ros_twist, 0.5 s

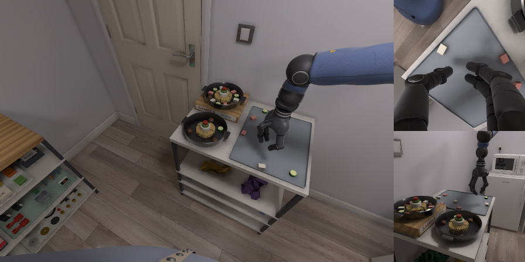R 697 -121 110, 0 0 -100, 81 59 0, 27, tips 0 -26 177, 15 24 178, -15 24 178. Camera 132 20 737, 63 22 -75, 32 -95 0

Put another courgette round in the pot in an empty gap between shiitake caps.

twist: {linear: {x: -0.090, y: -0.222, z: -0.054}, angular: {x: 0.01, y: 0.00, z: 0.09}}
gripper: {position: 0.027}
thumb: {thumb_x: 0.000, thumb_y: 0.000, thumb_z: 0.000}
index: {index_x: 0.000, index_y: 0.000, index_z: 0.000}
middle: {middle_x: 0.000, middle_y: 0.000, middle_z: 0.000}
